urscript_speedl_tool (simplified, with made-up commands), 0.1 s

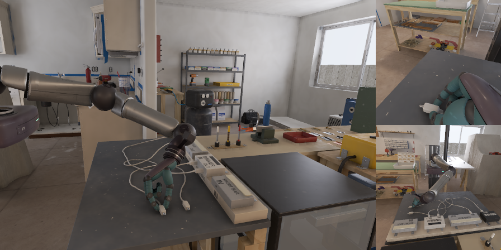R -64 379 569, 20 82 -54, -93 0 -36, 1, tips 15 36 124, 16 59 125, 6 44 71, -10 40 63, -21 39 57. Base. Camera 394, 1 25 97, 100 -3 0

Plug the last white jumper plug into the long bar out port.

speedl(in_tool([0.018, 0.001, -0.033, 0.00, 0.00, 0.00]), a=5)
rq_move(255)
set_thumb([0.000, 0.000, 0.000])
set_index([0.002, -0.010, 0.006])
set_middle([0.000, 0.000, 0.000])
set_ring([0.000, 0.000, 0.000])
set_little([0.000, 0.000, 0.000])
set_base([0.000, 0.000, 0.00])
